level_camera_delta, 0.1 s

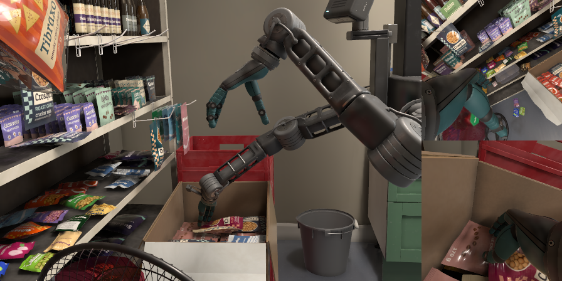R -74 717 1809, -28 96 5, 18 0 98, 45, tips 14 17 124, 21 77 126, 4 77 125, -13 77 122. L 56 178 1043, 0 100 0, 100 0 -8, 96, tips 15 12 123, 21 -106 124, 4 -106 125, -13 -107 122. Base. Camera 1159, -1 21 98, 100 5 0

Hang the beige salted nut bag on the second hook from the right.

R492499505501500504501t500500500m500500500r501500500 L500500500 B500500500
